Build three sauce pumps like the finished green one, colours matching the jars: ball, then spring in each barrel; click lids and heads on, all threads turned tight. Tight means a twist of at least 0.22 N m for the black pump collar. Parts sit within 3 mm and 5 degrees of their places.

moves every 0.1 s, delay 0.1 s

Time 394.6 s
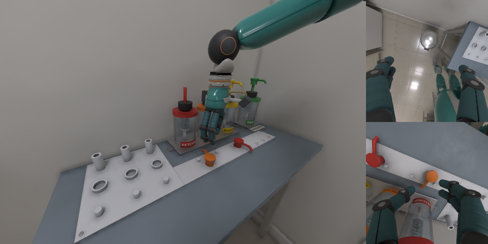C524 R522550332499600500446499416047t500467645i512532647m488531646e590459327 L380481243499600500571501571126t500575645i512426647m488426647e396435171 E455524

R499514496
R500509500
R500506500
R500504500
hold
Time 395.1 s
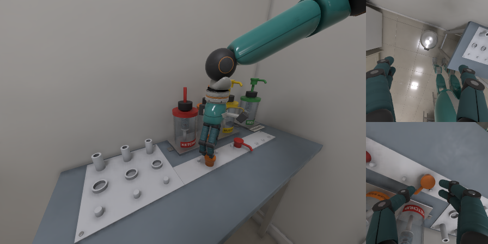C524 R521557330499600500451499413047t500467645i512532647m488531646e588464329 L380481243499600500571501571126t500575645i512426647m488426647e396435171 E455524

hold
hold
R501508500t500503500i500498500m500498500
R501515499501500499500t500511498i500492499m500492499e494506503
R500518499t500504500i500496500m500497500e492507504
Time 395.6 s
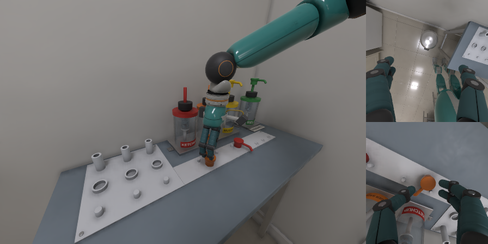C524 R522560330500600500451500413045t500469645i512531647m488530646e588465329 L380481243499600500571501571126t500575645i512426647m488426647e396435171 E455524

R499515499t500512497i500490498m500490498
R500511499t500503501i500496500m500496501
R500505500t500502501i500496500
Rt500505499i500496499m500496499
Rt500520492i500485496m500485495
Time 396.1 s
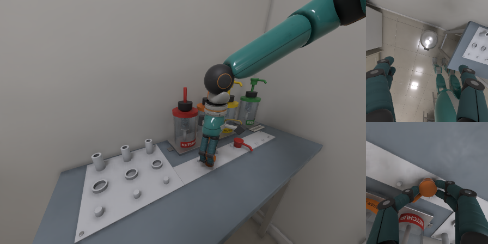C524 R521565330500600501451501413030t500477645i512523646m488524646e585467331 L380481243499600500571501571126t500575645i512426647m488426647e396435171 E455524

Rt500532483i500475490m500475489
Rt500534482i500473489m500473489
R500500500t500534482i500472489m500472489
R500494500500501500500
R500486500500503500500
R501477502500513500500m500472488
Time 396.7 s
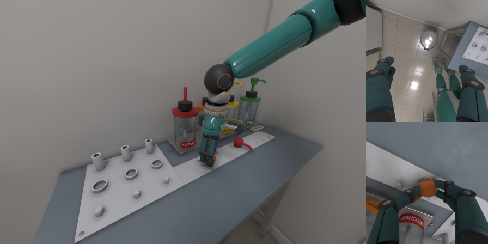C524 R521565330500600500451500413026t500479644i512522646m488523646e585467330 L380482243499600500571501571126t500575645i512426647m488426647e396435171 E455524

R502471503500524500500
R502466504500530500500
R503463505500534500500
R503464506500535500500
R502464507500535499500
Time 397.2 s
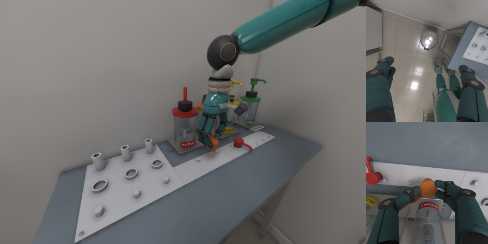C524 R522549331500600500419500442026t500479644i512522646m488523646e590459327 L380481243499600500571501571126t500575645i512426647m488426647e396435171 E455524

R502464509500535499500
R502464511500535500500
R502464512500535500500
R502465513500535500500
R501467516500535500500
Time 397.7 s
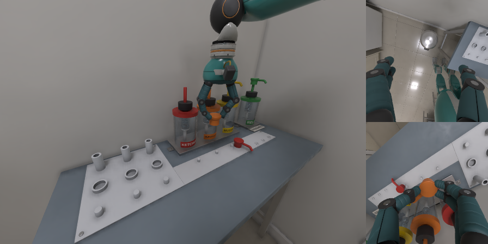C524 R524529336501600500400501503026t500479644i512522646m488523646e595452323 L380481243499600500571501571126t500575645i512426647m488426647e396435171 E455524

R501468518500535500500
R501469520500535500500
R501470522500535499500
R501472523500534499500
R500473525500534500500
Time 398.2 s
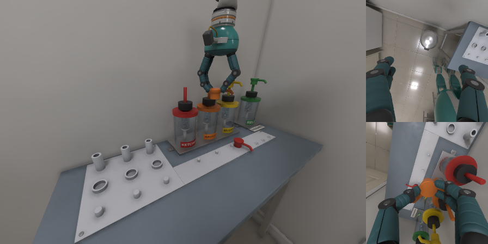C524 R524512346501600499423501563026t500479644i512522646m488523646e595449322 L380481243499600500571501571126t500575645i512426647m488426647e396435171 E455524

R500475527500535500500e491496504 Le500500499
R500477529501535500500
R501481531501535499500
R501487533500534499500
R502499532500533500500
